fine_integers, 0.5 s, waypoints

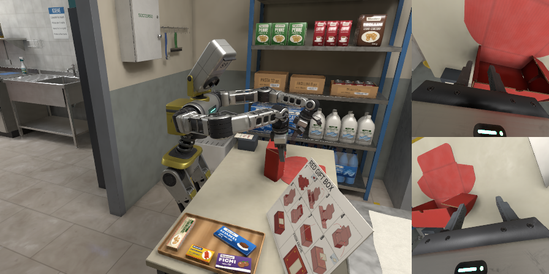R 493 -130 195, 15 23 -96, 1 -97 -23, 68. L 524 228 149, -35 -1 -94, 0 -100 1, 36. Base. Camera 543 -1261 700, -32 87 -36, 94 35 0
49317,-12996,19533,-29019,108,-2268,6795,52405,22801,14913,30852,-58,-5567,3606,0,0,0

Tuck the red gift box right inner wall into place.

47227,-18790,15887,-26437,212,-1169,6795,49505,23207,13675,29814,-69,-9852,3606,1,-1,0
